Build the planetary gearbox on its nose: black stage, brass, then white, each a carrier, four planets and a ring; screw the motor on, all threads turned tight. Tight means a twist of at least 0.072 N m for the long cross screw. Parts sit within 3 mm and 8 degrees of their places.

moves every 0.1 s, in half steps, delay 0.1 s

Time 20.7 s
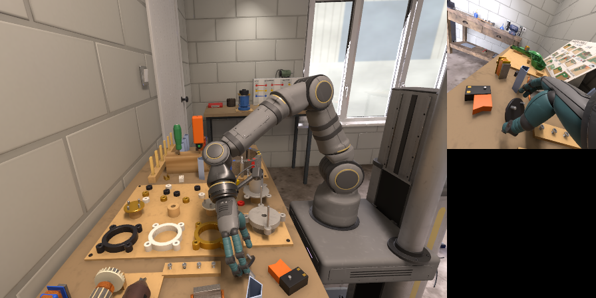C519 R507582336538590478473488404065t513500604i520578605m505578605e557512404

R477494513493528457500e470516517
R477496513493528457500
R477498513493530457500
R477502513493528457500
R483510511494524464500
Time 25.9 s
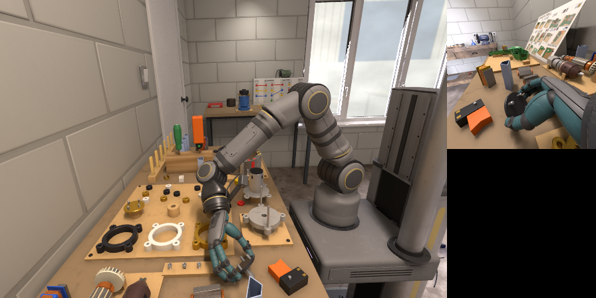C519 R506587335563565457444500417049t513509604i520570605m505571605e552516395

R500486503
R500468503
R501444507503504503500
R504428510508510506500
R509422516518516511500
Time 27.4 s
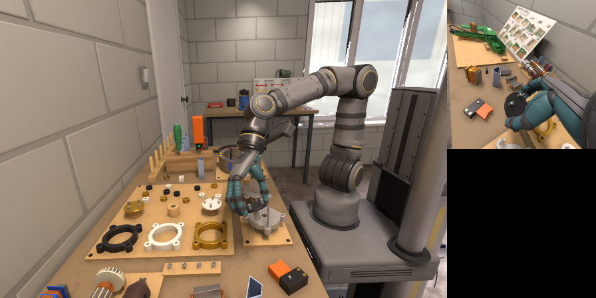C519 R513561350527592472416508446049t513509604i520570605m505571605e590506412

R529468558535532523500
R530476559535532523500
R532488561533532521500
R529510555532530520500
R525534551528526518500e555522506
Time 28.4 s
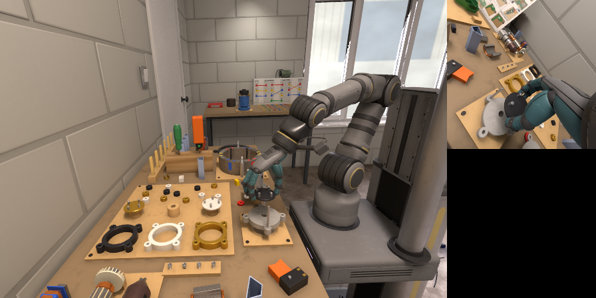C519 R521567368500600500403500477049t513509604i520570605m505571605e612513419

hold
hold
hold
hold
R500504500500498500500
R500508500
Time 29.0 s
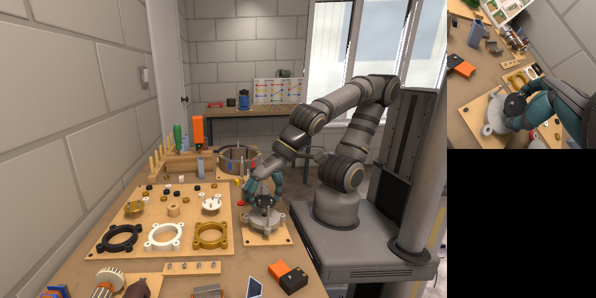C519 R522571368500600500403500477049t513509604i520570605m505571605e612513419

R500512497
R499514499
R499514499
R499514501
R499518501
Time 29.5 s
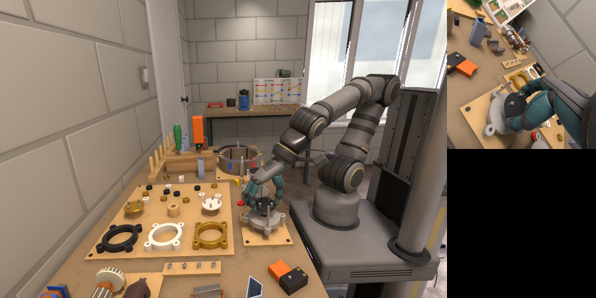C519 R522574368500600500403500476049t513509604i520570605m505571605e611513418

R499522501
R499528501
R499528501
R499522501
hold
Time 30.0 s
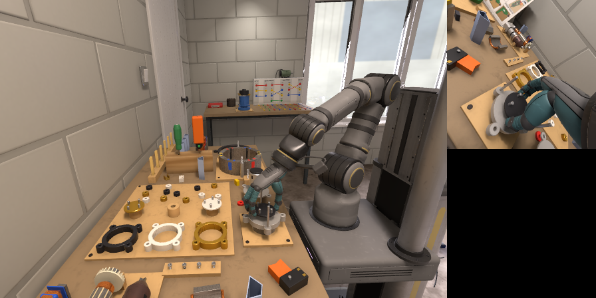C519 R522578368500600500403500476049t513509604i520570605m505571605e611512418

hold
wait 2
Rt501510500i499494500m500495500
Rt500501500i500499500m500499500
Rt500499500i500501500m500501500
R499502501t500499500i500502500m500502500
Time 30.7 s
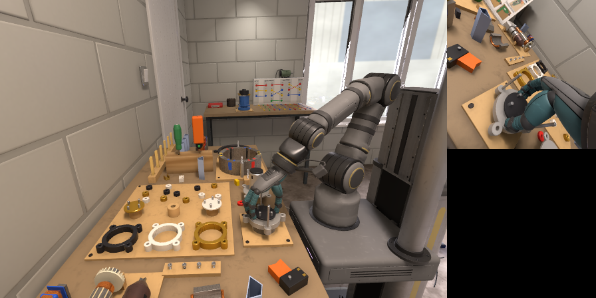C519 R522579368500600500403500476051t513507605i520570605m505571605e611512417

Rt500499500i500503500m500503500
Rt500498500i500503500m500504500
Rt500495500i500506500m500508500
Ri500506500m500508500
Ri500506500m500507501
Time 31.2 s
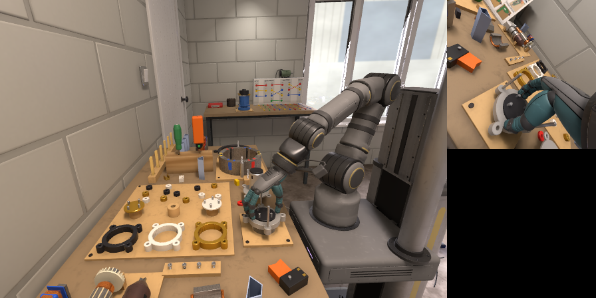C519 R522579368500600500403500476058t513504605i520574605m505575605e611512417

Rt500499500i500501500m500505501
R499492501i500499500
R499478501m500503500
R497454500
R496426501m500496500
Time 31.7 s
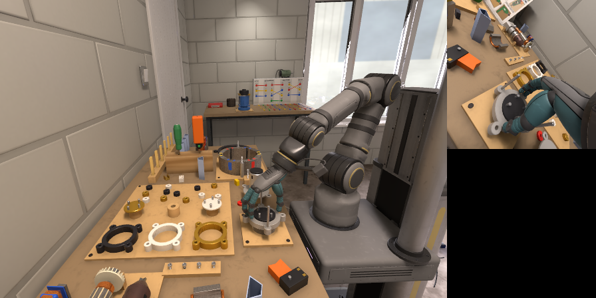C519 R522578368500600500403500476066t513501605i520578605m505582605e611512417

R487406512500496500500
R472394529500492500500m500496500
R450408552500486500500
R429438574500482500500
R413476591500480500500
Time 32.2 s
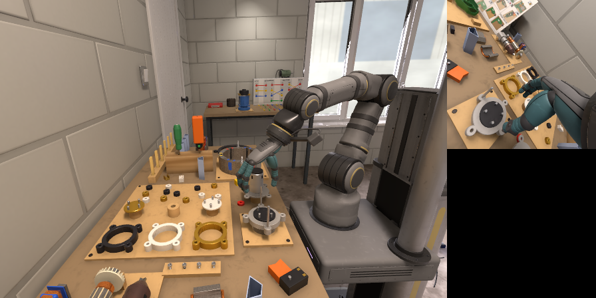C519 R518561372500600500404500471064t513501605i520578605m505578605e611513420

R403506601500480500500
R398524605501480501500
R398532605501480501500
R398534605501480501500
R400536606501480501500
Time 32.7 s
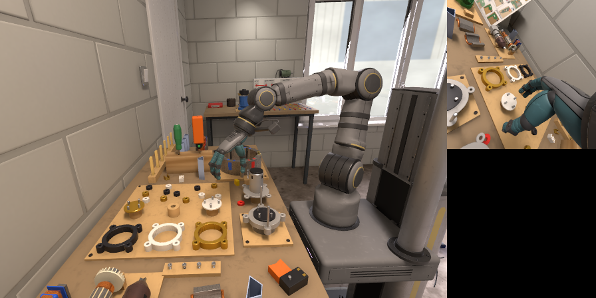C519 R499562390501600499409501458064t513501605i520578605m505578605e599509421

R405534601501480501500
R414532593503482500500
R425522583503486503500
R428516575503486506500
R429514571503486506500
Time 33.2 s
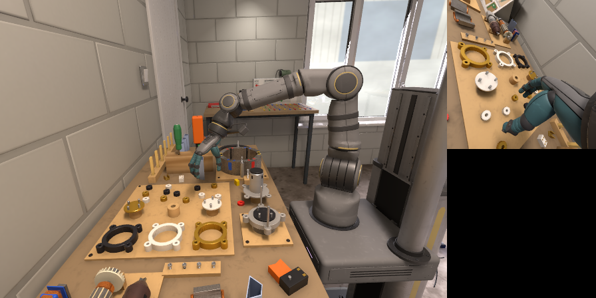C519 R483569408503600499415502448064t513501605i520578605m505578605e579506410

R435530563501486504500
R447548552500488503500
R465556535
R482552522
R493538510
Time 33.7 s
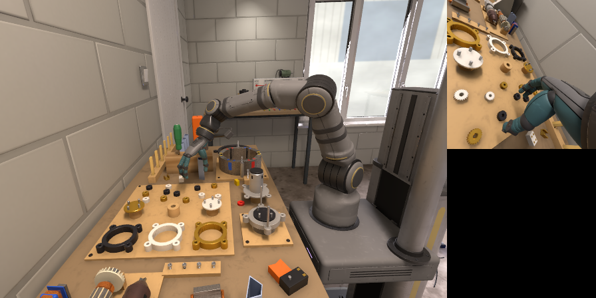C519 R473574418501600500419501442064t513501605i520578605m505578605e557513395

hold
hold
hold
hold
R501504501t500501500m500499500
R504508502t500506500i500494500m500493500
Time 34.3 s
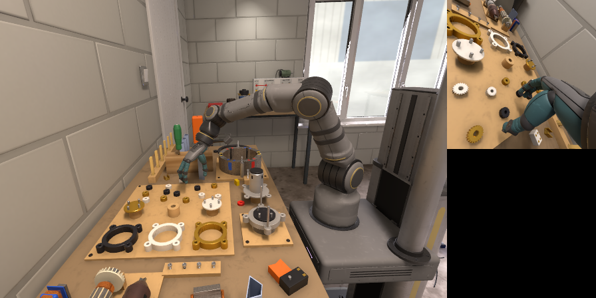C519 R472579419500600500419500441064t513501605i520578605m505578605e555514395

R506510503t500512500i500489500m500488500
R506512503t500512500i500489500m500488500
R506512503t500511500i500489500m500488500
R506512503t500510500i500490500m500495500
R503512503t500504500i500494500m500495500
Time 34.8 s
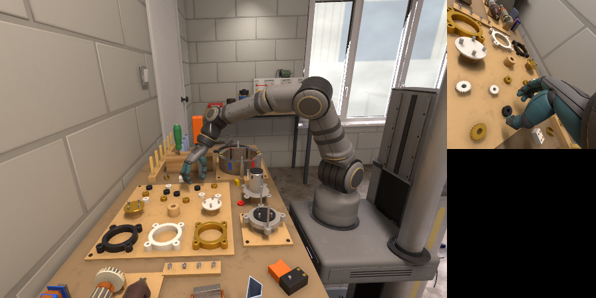C519 R473581419500600500419500441039t513514605i520565606m505564605e555514395

R501512501t500503500i500496500m500496500
R500514500m500498500
R500514500t500508499i499495499m500496499
R499512501t500502500i500498500m500498500
R499512501i500501500m500499500
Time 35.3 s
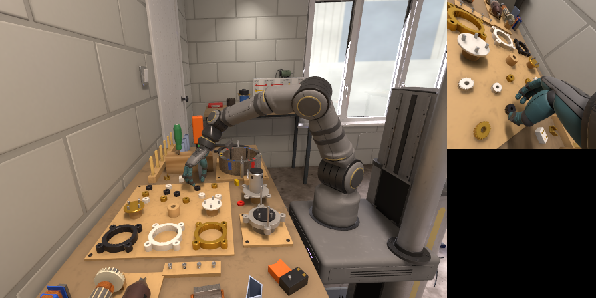C519 R473583419500600500419500441027t513519605i520558606m505559605e555514395

R499512501i500502500
R500514500m500501500
R501518501
R501520501
R501518501
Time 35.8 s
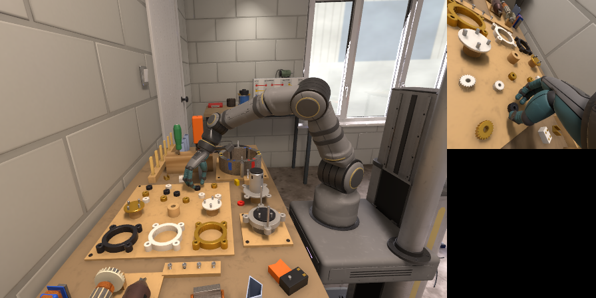C519 R473586419500600500419500441024t513521605i520558605m505558605e554515395

hold
hold
R499500501
hold
hold
R500500500t500504500i500498500m500497500
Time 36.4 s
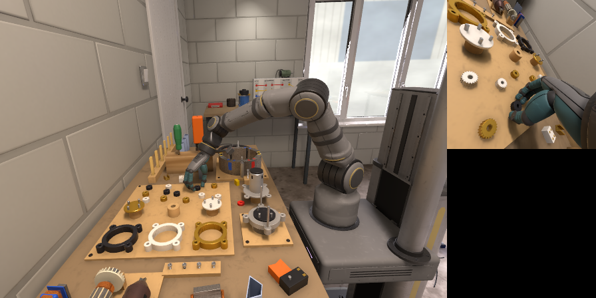C519 R473588419500600500419500441024t513521605i520558605m505558605e553515395

R500502500t500506500i500496500m500495500
Ri500496500m500495500
Rt500505500i500496500m500495500
Rt500500499i500496500m500499500
Ri500496500
Rt500502499i500501500m500498499
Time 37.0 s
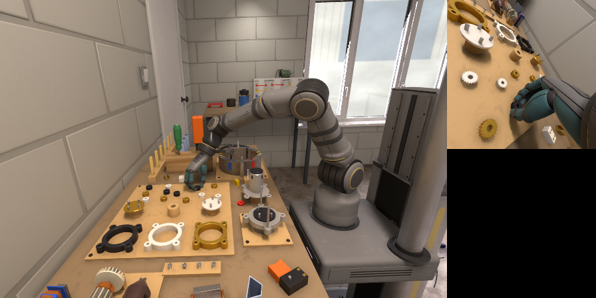C519 R473588419500600500419500441015t513525605i520553605m505553606e553515395

R499496501t501509498i500499499m500496498
R500482500t501513497i499497499m500494498e503498494
R503460497500498500500
R516436485500496500500i499495499
R532418470500494500500
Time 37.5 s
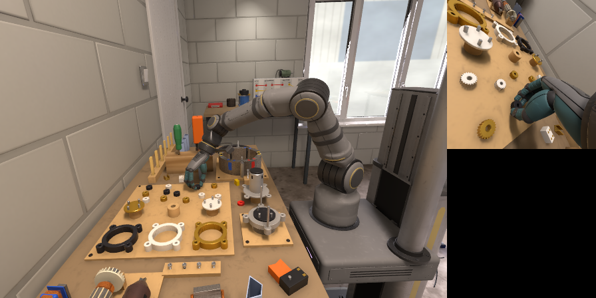C519 R473587419500600500419500441013t513527604i520553605m506553606e554515395

R556420448500494500500
R573432432500492500500m499493497
R587452423499492499500t501512497i499494498
R587464420497490497500t501513496m500492497
R588466419499490499500m500493497
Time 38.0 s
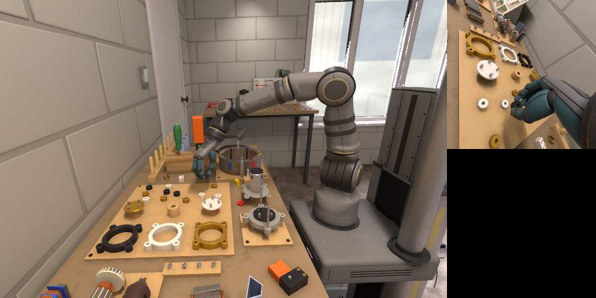C519 R484573410500600501421501438013t513527604i520552605m505553605e574507403

R590460414500490500500
R597454410501490501500
R600454408501490501500
R603456408501490501500
R604458406500490500500
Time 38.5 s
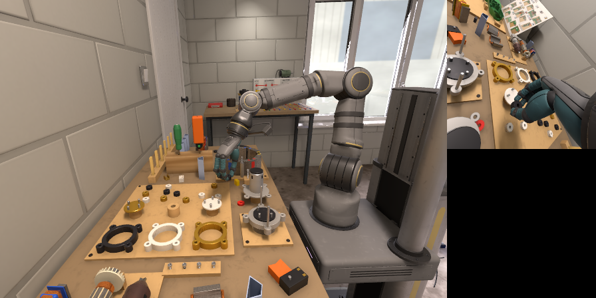C519 R502566393500600500426500433012t513527604i520552605m505552605e596509424

R603470408500490500500
R595492412499492499500
R581522425499492499500
R556550448
R532564470
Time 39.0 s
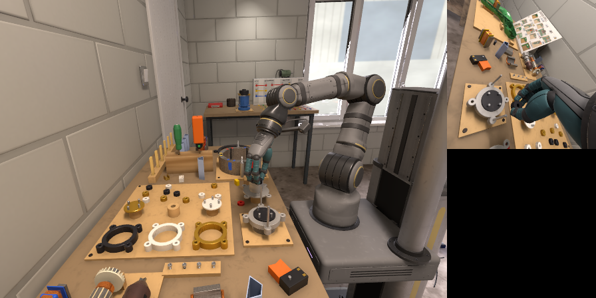C519 R521561376499600501430500429012t513527604i520552605m505552605e608514429

R515562486
R506548495
hold
hold
hold
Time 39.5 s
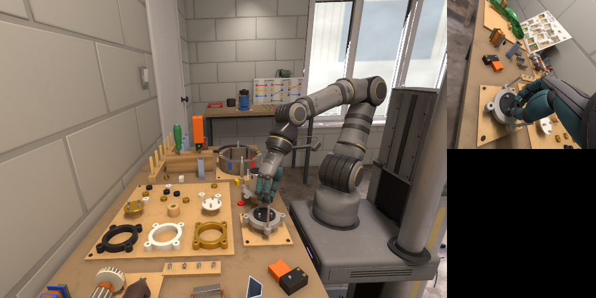C519 R525571372500600500431500428012t513527604i520552605m505552605e610515429

hold
hold
R499506501
R501514501
R501520501t500513496i499494498
R501522501
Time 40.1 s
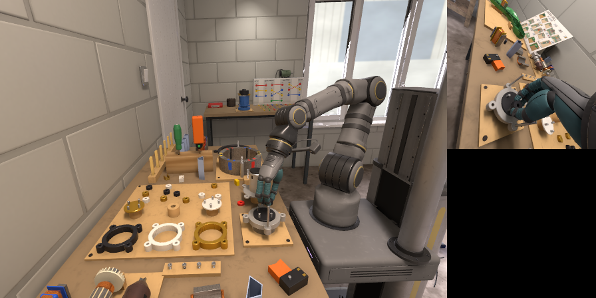C519 R525573372500600500431500428012t513527604i520552605m505552605e610515429

R499524501
R499524501
R499518501
hold
R499504501
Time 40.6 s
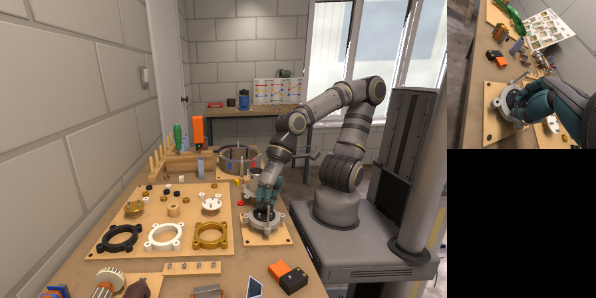C519 R526577372500600500431500428012t512527604i520552605m505552605e609515429

hold
hold
Rt500507498i500497499m500496499
R499502501t501500500i500500501m500499500
Rt500499500i500501500m500501500
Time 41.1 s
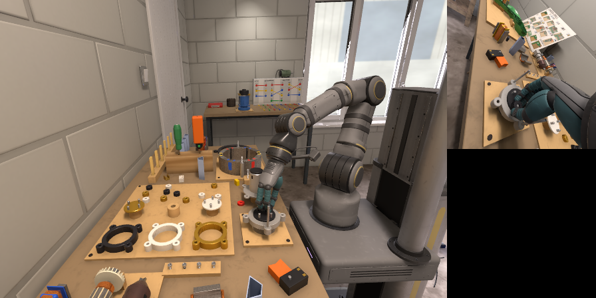C519 R526578372500600500431500428013t512527604i520552605m505553605e609515429

Rt500499500i500502500m500502500
Rt500498500i500502500m500502500
R499498501t500497500i500503500m500503500
R497482500t500494500i500505500m500506500
R497460500m500506500
R496430501m500503500
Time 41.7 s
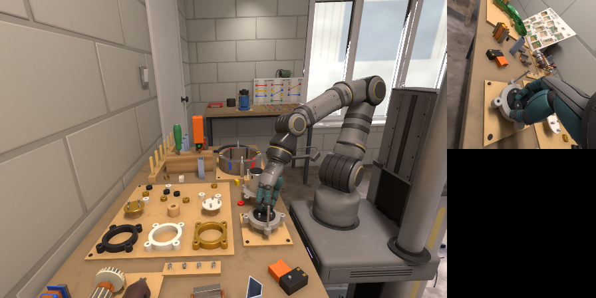C519 R526578372500600500431500428022t512523605i520556605m505557606e609515429

R490408507
R467398520500502500500m500499500
R438406536500506500500
R407440553500508500500
R386480565500508500500
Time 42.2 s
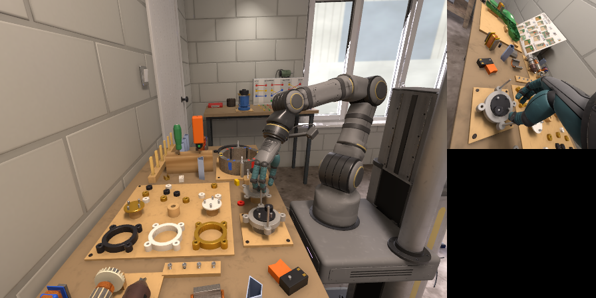C519 R522562374500600500430500428028t512519605i520559605m505560606e609514428

R374514573500508500500
R368532576500510500500
R368540578500510500500
R368546578500510500500
R368546578501510501500
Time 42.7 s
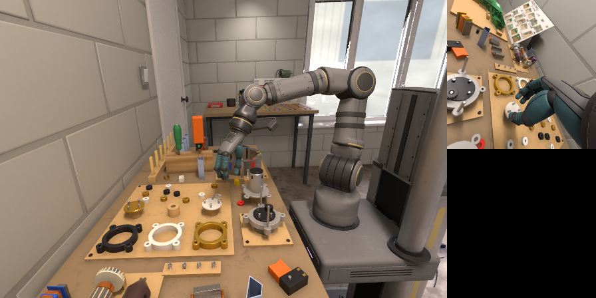C519 R499562386501600499427500432028t512519605i520559605m505559606e592508420

R370544577503510503500
R368540576504510504500
R370540574503510506500
R377542570501508504500
R391544562500508503500
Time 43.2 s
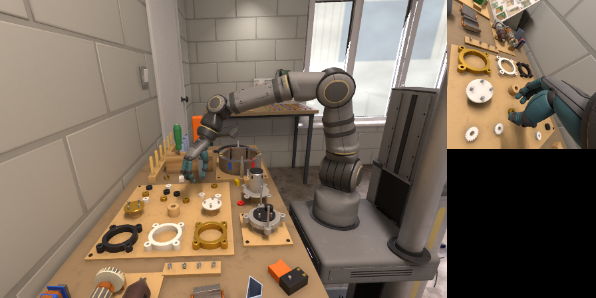C519 R474570401501600500422501437028t512519605i520559605m505559606e566509397

R414552552499506501500
R435558539499506501500
R459558527
R478552515
R491536508
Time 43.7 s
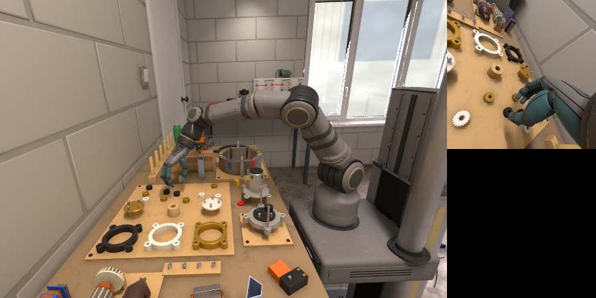C519 R458580410500600500420500440028t512519605i520559605m505559606e546520394

hold
hold
hold
R500500500
hold
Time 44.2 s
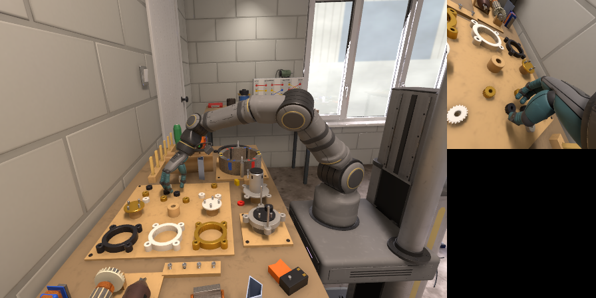C519 R457584411500600500420500441028t512519605i520559605m505559606e544521394

hold
hold
hold
R503500500
hold
hold
R500498500
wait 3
R500508503t500502500i500499500m500498500
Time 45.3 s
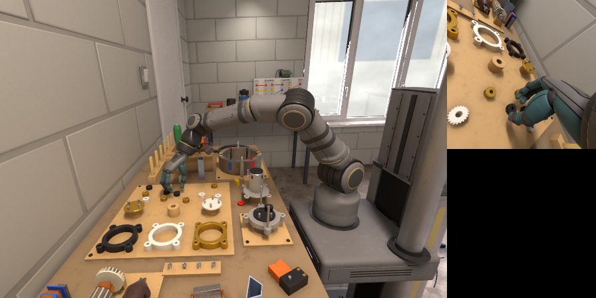C519 R457584410500600500420500441028t512519605i520559605m505559606e545521394

R500514503
R500522503m500499500
R500524503e492510494
R500520500
hold
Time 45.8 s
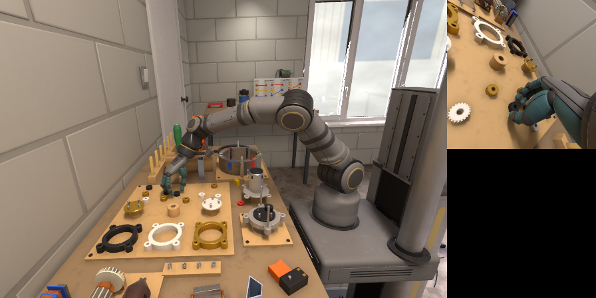C519 R457587411500600500419500441024t513521605i520558605m505558606e544522394

R500504500
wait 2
Rt500505500i500495500m500494500
R500502500
Rt500505500i500494500m500494500
Rt500505500i500494500m500494500
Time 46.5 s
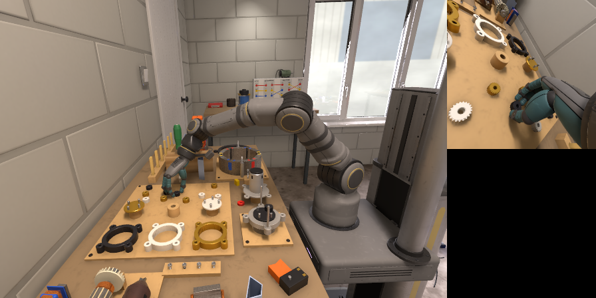C519 R457588411500600500419500441018t513524605i520555606m505554606e543522393

Rt500500499i500494500m500499500
Rt500504499i500498499m500498499
Rt501510497i499498498m500496497
R500496503t501515496i499496498m500494497
R501482501t501512497i499496499m500495498
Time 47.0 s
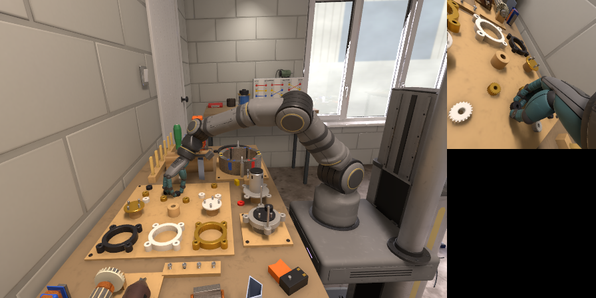C519 R457588411500600500420500441014t513524605i520551606m505551606e543522393

R506464497t501510497
R519454488
R535450476500502500500
R555458463
R573464449
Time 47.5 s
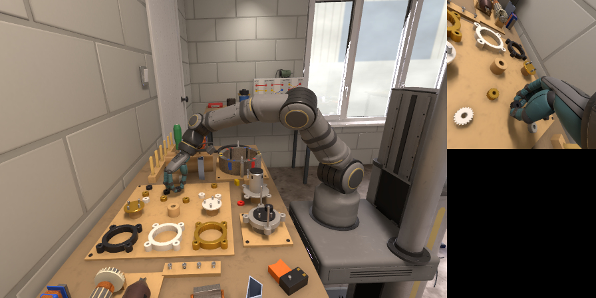C519 R459583409500600500419500441013t513526604i520552606m505552605e547520393

R590468438499502499500
R605470430499504499500t500511497i499494498m500494498
R612472427500504497500t500513496i499493497m500493497
R616476422
R615476421499502499500
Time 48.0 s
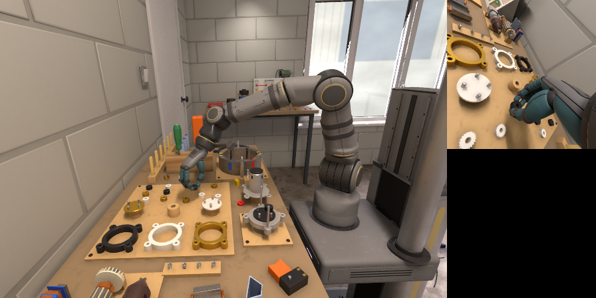C519 R474577399500600500418500443013t513526604i520552605m505552606e569508398

R612472421
R612466421499502501500
R612464424
R612466424501504501500
R612468427
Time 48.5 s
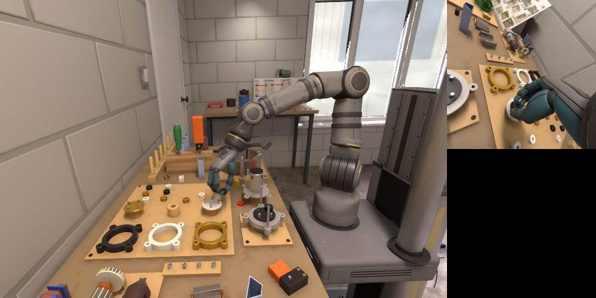C519 R498571382500600500417500444012t513526604i520551605m506551605e592508421

R603472432501504499500
R593476439
R577482448
R564490457499502499500
R548508466
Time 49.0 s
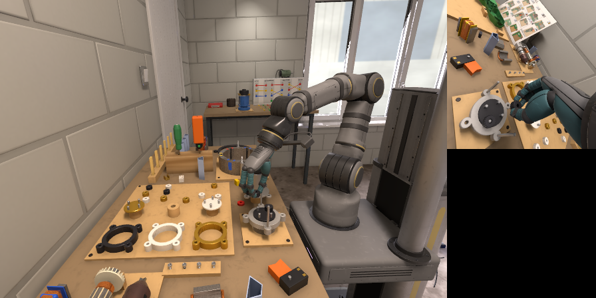C519 R518566369500600501416500446012t513526604i520551605m506551605e605512426

R536526475499502499500
R523538484
R512538492
R504528499
R500516500
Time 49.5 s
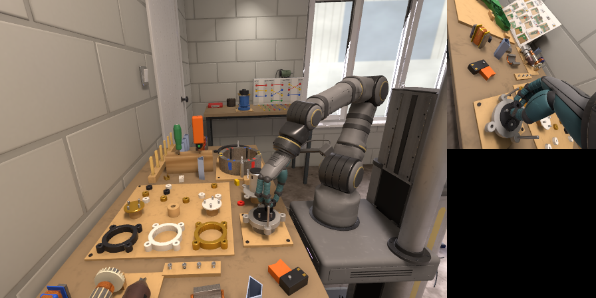C519 R525570364500600500416500446012t513526604i520551605m506551605e609514426

hold
hold
hold
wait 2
R496500501t502514496i498494499m499493497
hold
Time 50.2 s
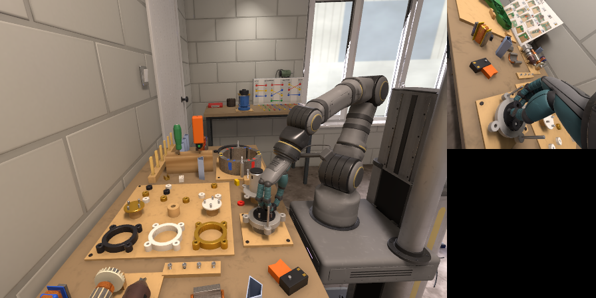C519 R526572364500600500416500446012t513526604i520551605m506551605e609514426

hold
hold
Rt500511497
Rt499509498i500494498m500495498
Rt499509497
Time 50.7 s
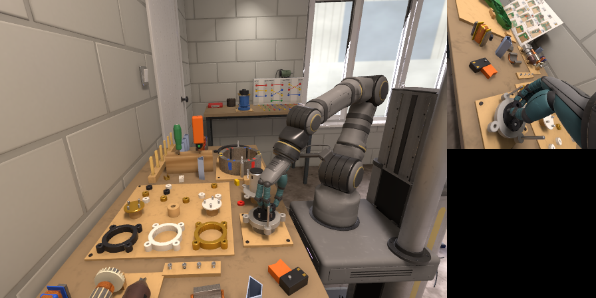C519 R525572364500600500416500446012t514527604i520552606m505551605e609514426

Ri499495498
R499502501
R497510503
R498516504
R498520504
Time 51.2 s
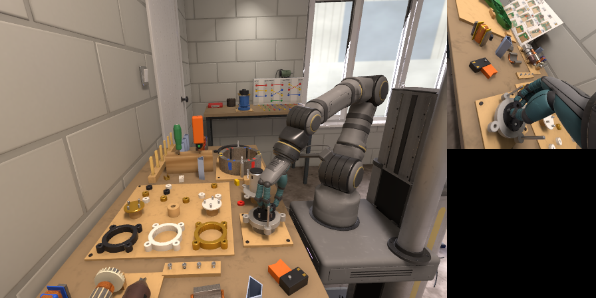C519 R525572364500600500416500446013t513526604i520551605m505551605e609514426

R500522503
R500524503
R499522501
hold
R499506501
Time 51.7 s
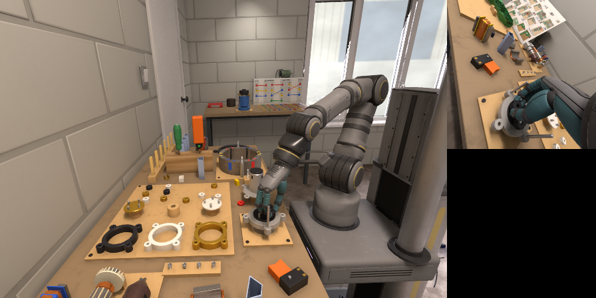C519 R525576365500600500416500446013t513526604i520551605m505551605e608513425

hold
hold
R499502501t500507498i500497499m500497499
Rt500502500i500499500m500499500
Rt500499500i500501500m500501500
Rt500499500m500501500
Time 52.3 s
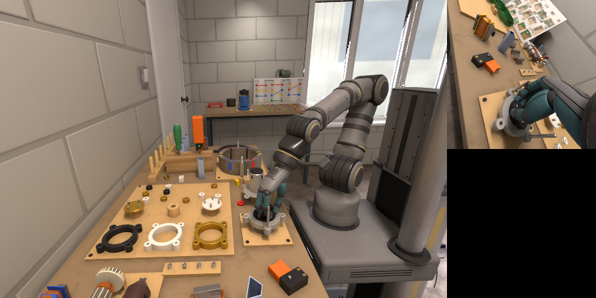C519 R525578365500600500416500446013t513526604i520552605m505551606e608513425

Rt500498500i500502500m500502500
R499498501t500498500i500503500m500503500
R499482501t500495500i500506500m500507500
R497462503
R490436507
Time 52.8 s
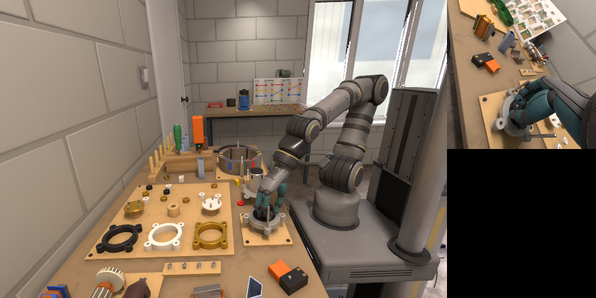C519 R525577365500600500416500446021t513522605i520556605m505556606e608513425

R477418513
R449420531500498500500i500501500
R419436551
R396466567e440476491
R381494577500498500500
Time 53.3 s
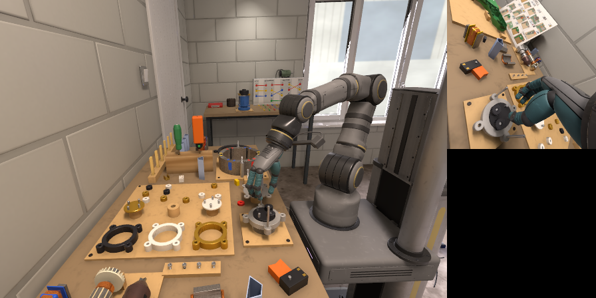C519 R520564368500600500416500446028t513519605i520559605m505560606e606513426

R377514582501496501500
R372524583
R372528583501496501500
R372532583
R374532584
